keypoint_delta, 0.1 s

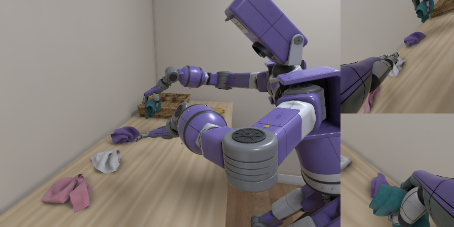R -118 350 1190, -9 100 2, -97 -9 21, 21, tips 15 25 124, 21 61 125, 4 61 125, -12 57 122. L -46 390 743, -13 98 11, 74 17 -64, 30, tips 55 -104 74, 27 -143 97, 4 -153 102, -17 -145 97. Base. Camera 1333, -1 30 95, 100 3 0

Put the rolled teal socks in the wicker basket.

R500500500496499501504500499t499502499i500498499m500499499r500500500 L500500500503501498496499503t500500501i500500500 B500494500
